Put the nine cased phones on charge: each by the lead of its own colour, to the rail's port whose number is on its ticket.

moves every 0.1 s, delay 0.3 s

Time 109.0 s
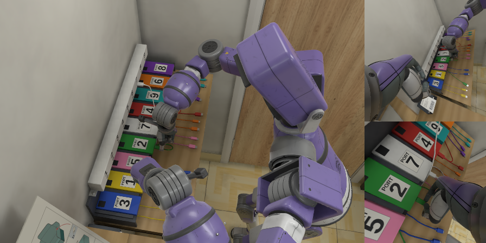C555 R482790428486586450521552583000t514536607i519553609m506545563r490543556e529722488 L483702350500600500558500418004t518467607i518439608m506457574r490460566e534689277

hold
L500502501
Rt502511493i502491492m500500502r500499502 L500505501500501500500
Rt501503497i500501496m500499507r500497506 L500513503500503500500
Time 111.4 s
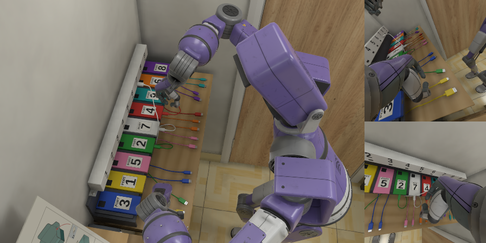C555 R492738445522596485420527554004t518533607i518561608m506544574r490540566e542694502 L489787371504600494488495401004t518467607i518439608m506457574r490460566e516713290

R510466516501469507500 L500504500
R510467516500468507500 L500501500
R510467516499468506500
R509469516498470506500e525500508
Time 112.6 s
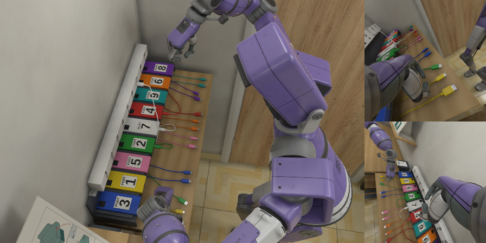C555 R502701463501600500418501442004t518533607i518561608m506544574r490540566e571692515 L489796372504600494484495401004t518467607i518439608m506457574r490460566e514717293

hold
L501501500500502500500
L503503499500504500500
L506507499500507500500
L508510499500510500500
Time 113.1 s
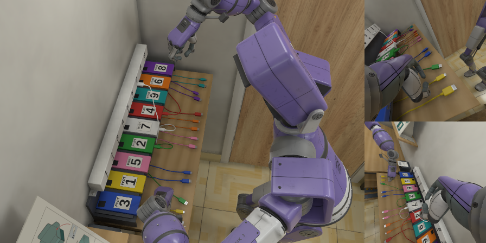C555 R502701463501600500419501442004t518533607i518561608m506544574r490540566e571692515 L489796372504600494484495401004t518467607i518439608m506457574r490460566e514717293

L507512499500508500500
L505512499500505500500
L503509500
L503505500
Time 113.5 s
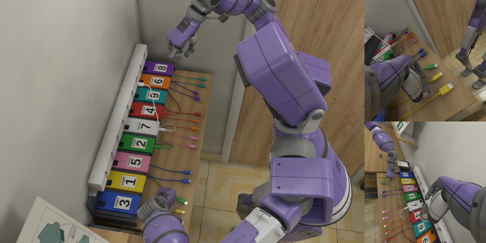C555 R502701463501600500419501442004t518533607i518561608m506544574r490540566e571692515 L492799371503600494472495404004t518467607i518439608m506457574r490460566e513719295

L504502499
L504501499
hold
L501501500
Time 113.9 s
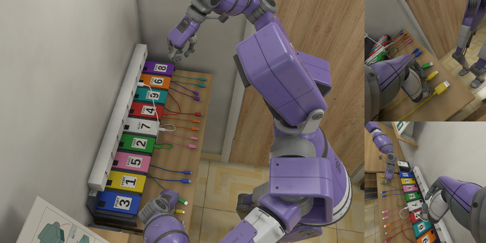C555 R502701463501600500419501442004t518533607i518561608m506544574r490540566e571692515 L493803371503600494470495405004t518467607i518439608m506457574r490460566e513721295

hold
hold
Lt500497500i500502501
Lt499495500i500504501
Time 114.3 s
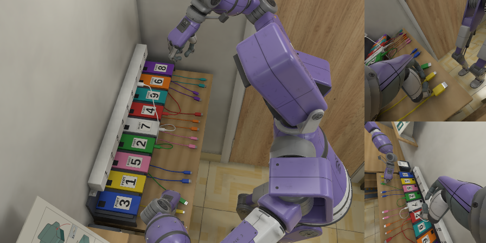C555 R502701463501600500419501442004t518533607i518561608m506544574r490540566e571692515 L494803371503600494470495405004t518467607i518439607m506457574r490460566e514721294

Li500505501
Lt500497500i501505500
Li501505500
Li500501500
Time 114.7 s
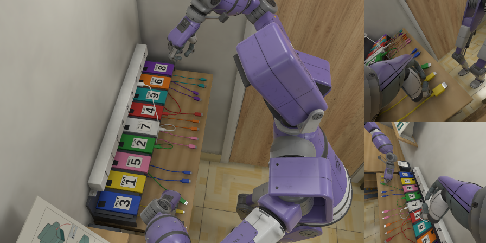C555 R502701463501600500419501442004t518533607i518561608m506544574r490540566e571692515 L494803371503600494470495405001t518465607i518440608m506457574r490460566e514721295

Lt500501500
L500502499t500500498i500502498m500500499r500500499
Lt501499498i501504498m500500497r500500497
Lt501497498i501505498
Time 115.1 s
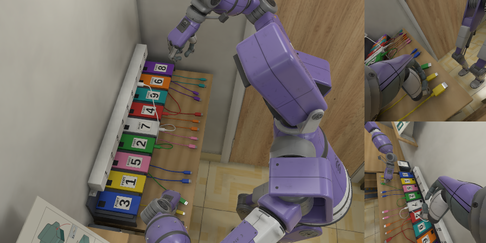C555 R502701463501600500419501442004t518533607i518561608m506544574r490540566e571692515 L494803371503600494470495405000t518462607i519445608m506457574r490460566e514721295

Lm500500497r500500497
Lm500500497r500500497
L500501500m500500497r500499498
Lr500499498
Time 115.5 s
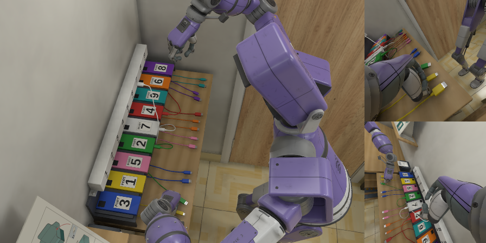C555 R502701463501600500418501442004t518533607i518561608m506544574r490540566e571692515 L494803371503600494470495405000t518463606i519447607m506457572r490460563e514721294

L500502500
hold
hold
hold
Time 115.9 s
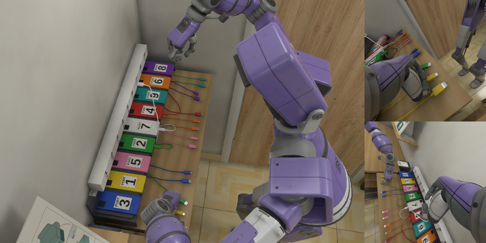C555 R502701463501600500419501442004t518533607i518561608m506544574r490540566e571692515 L494803371503600494470495405000t518463606i519447607m506457568r490459560e514721295

L500501500t500496498i500504499m500499498r500499499
hold
Lt500495498i501505498m500500497r500499498
Lt501494497i501506497m500500497r500499497
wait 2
L500500500m500499499r499500499
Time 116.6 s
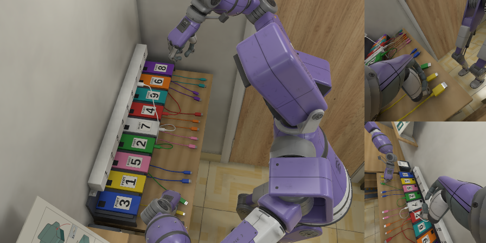C555 R502701463501600500418501442004t518533607i518561608m506544574r490540566e571692515 L494803371503600494470495405000t518463606i519448607m507456565r490458558e514721295

L500499500
L500496500
L499490500
L499484501500497501500
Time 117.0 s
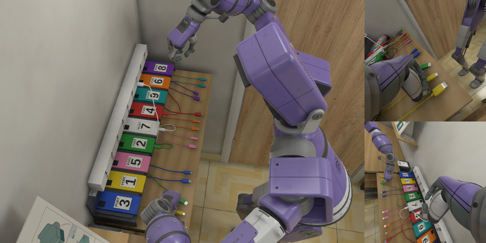C555 R502701463501600500419501442004t518533607i518561608m506544574r490540566e571692515 L494803371503600494470495405000t518463606i519448607m507455564r490457556e514721295

L498479501500493501500
L495477503500486500500
L491475505500479500500
L489474506500474501500
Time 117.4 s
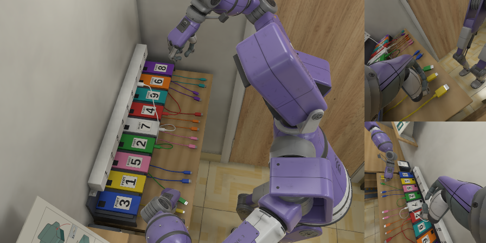C555 R502701463501600500419501442004t518533607i518561608m506544574r490540566e571692515 L494798371503600494473495404000t518463606i519448607m507455563r489457556e514719293

L489474506500471502500
L488473507500469502500e504485494
L488474507500469501500
L489476508500468501500
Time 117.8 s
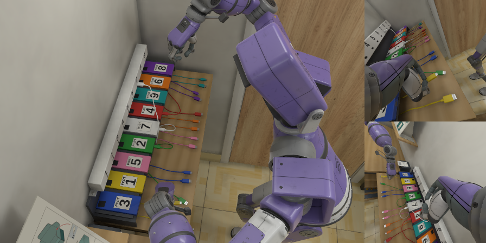C555 R502701463501600500419501442004t518533607i518561608m506544574r490540566e571692515 L490787373503600494505494400000t518463606i519448607m507455563r489457556e517714289

L489479508500467501500
L489486507499468501500
L489492507499468501500
L490496507499468502500
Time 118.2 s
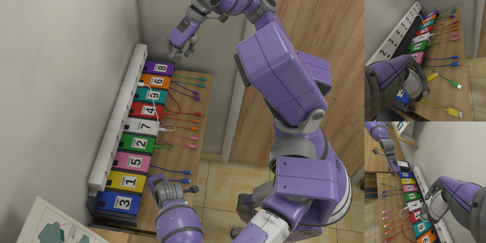C555 R502701463501600500419501442004t518533607i518561608m506544574r490540566e571692515 L485776377503600495550495414000t518463606i519448607m507455563r489457556e517709288

L492498507499468502500e482506521
L495500507499468501500e480506525
L500500506499468500500e481507527
L506500504498468500500e482509529
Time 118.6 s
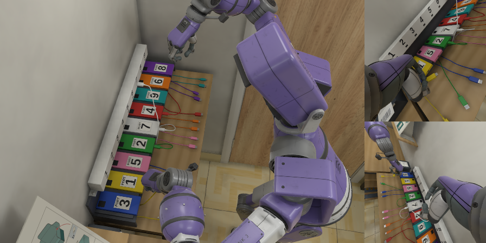C555 R502701463501600500418501442004t518533607i518561608m506544574r490540566e571692515 L481773379503600495584495446000t518463606i519448607m507455563r489457556e513712293

L510501503498468500500e483510531
L513502503498468500500e484512533
L512503503498468500500e486511534
L510507504498469499500e486503535
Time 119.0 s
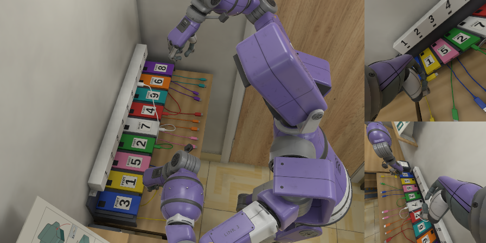C555 R502701463501600500418501442004t518533607i518561608m506544574r490540566e571692515 L482773382505600496600495497000t518463606i519448607m507455563r489457556e503716307

L508510504498469499500e486493536
L504512504498468499500e487489535
L502514505498468499500e490488534
L501515505499469499500e492489531
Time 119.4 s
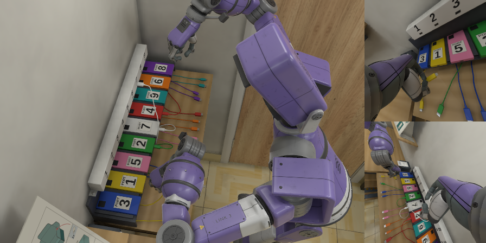C555 R502701463501600500418501442004t518533607i518561608m506544574r490540566e571692515 L486775383507600496593495537000t518463606i519448607m507455563r489457556e499718318

L500515504499469499500e494489529
L500516504499470499500e495489526
L498514504499472499500e497489524
L495513504500476499500e499498517
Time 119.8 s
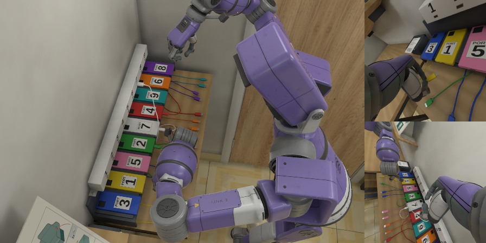C555 R502701463501600500419501442004t518533607i518561608m506544574r490540566e571692515 L487781385510600498565495576000t518463606i519448607m507455563r489457556e494713332

L491511503500479500500e500506511
L490510502500484500500
L490507502500489500500
L492504501501494500500
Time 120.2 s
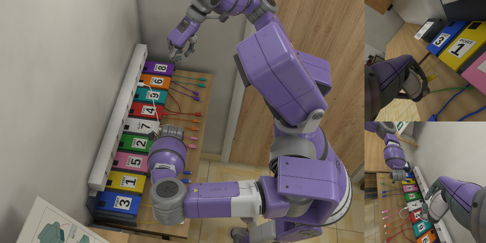C555 R502701463501600500419501442004t518533607i518561608m506544574r490540566e571692515 L486787387511599501531496595000t518463606i519448607m507455563r489457556e493710342

L496503501501497500500
L498501500500498500500
hold
hold
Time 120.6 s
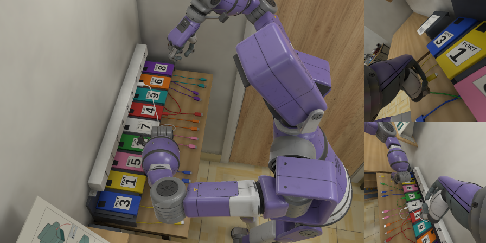C555 R502701463501600500418501442004t518533607i518561608m506544574r490540566e571692515 L482790388511599503516495599000t518463606i519448607m507455563r489457556e493714345

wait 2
L499500500
L497499500
L495499500499500500500
L495498499
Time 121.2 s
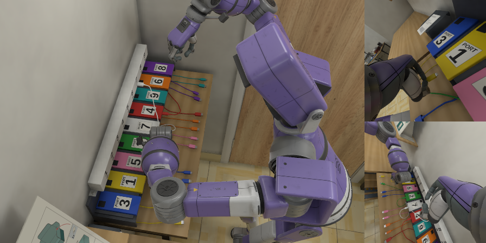C555 R502701463501600500419501442004t518533607i518561608m506544574r490540566e571692515 L482790388511599503515495599000t518463606i519448607m507455563r489457556e493714345

L495499499
L495499499499500501500
L496499500
L497499500
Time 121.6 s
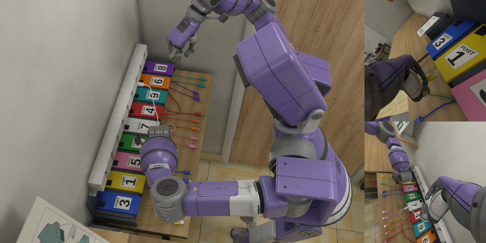C555 R502701463501600500419501442004t518533607i518561608m506544574r490540566e571692515 L479789387511599502515496599000t518463606i519448607m507455563r489457556e493713345

L498499501
L499497502e499493504
L500496503e499490505
L500496503e499490504
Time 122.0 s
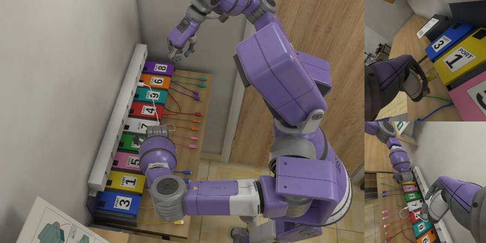C555 R502701463501600500419501442004t518533607i518561608m506544574r490540566e571692515 L478789387510599501515497599000t518463606i519448607m507455563r489457556e493713346

Le500493503
L499501499
L499502498
L499504497
